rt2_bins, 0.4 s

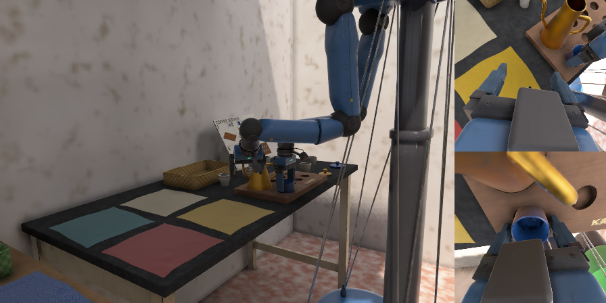R 309 101 845, -1 0 -100, 0 -100 0, 82. L 363 305 946, 45 -50 -74, -75 -67 0, 94. Base. Camera -350 1354 1255, 59 -78 -18, -80 -60 -3

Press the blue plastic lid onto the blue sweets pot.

0 128 128 132 128 128 128 9 128 128 128 128 128 128 0 128 128 128
